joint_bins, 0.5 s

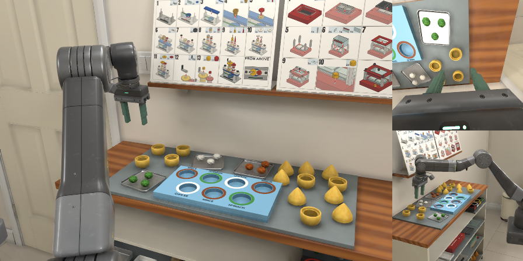R joints -21 54 32 -3 89 33, 742 182 1008, 10 -2 -99, 21 98 0, 58. Torso joints 381. Base. Camera -307 -278 1385, 91 22 -35, 22 -98 -4

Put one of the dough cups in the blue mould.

128 128 128 128 128 128 133 95 128 128 128
